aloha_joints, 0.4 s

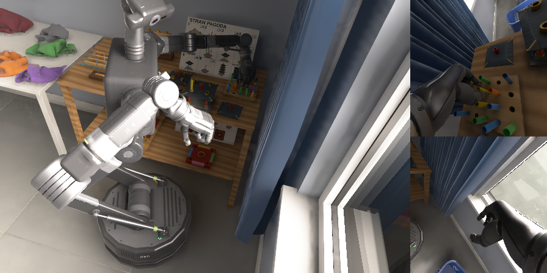R joints 80 121 -23 141 123 -82 28, 207 -336 1128, 0 0 -100, 100 9 0, 23, tips 15 20 125, 15 73 125, 7 44 74, -10 40 66, -22 39 59. L joints 67 47 -52 52 102 -87 -84, 545 375 831, 0 0 -100, -14 99 0, 1, tips 15 -36 124, 16 -60 125, 6 -43 74, -10 -40 66, -22 -39 59. Torso joints 249. Base. Camera 105 -950 1757, 14 70 -70, 99 -12 8
[1.162, 0.828, -0.909, 0.911, 1.787, -1.522, -1.472, 0.01, 0.015, -0.036, 0.124, 0.016, -0.060, 0.125, 0.006, -0.043, 0.074, -0.010, -0.040, 0.066, -0.022, -0.039, 0.059, 1.401, 2.116, -0.400, 2.458, 2.140, -1.431, 0.493, 0.24, 0.015, 0.020, 0.125, 0.015, 0.073, 0.125, 0.007, 0.044, 0.074, -0.010, 0.040, 0.066, -0.022, 0.039, 0.059, 0.249, 0.000, 0.000, 0.000]

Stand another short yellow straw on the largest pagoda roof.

[1.198, 0.881, -0.882, 1.014, 1.796, -1.577, -1.382, 0.00, 0.016, -0.043, 0.123, 0.017, -0.053, 0.124, 0.006, -0.043, 0.069, -0.010, -0.040, 0.060, -0.020, -0.039, 0.055, 1.401, 2.116, -0.400, 2.458, 2.141, -1.431, 0.493, 0.24, 0.015, 0.020, 0.125, 0.015, 0.074, 0.125, 0.007, 0.044, 0.074, -0.010, 0.040, 0.066, -0.021, 0.039, 0.059, 0.249, 0.000, 0.000, 0.000]
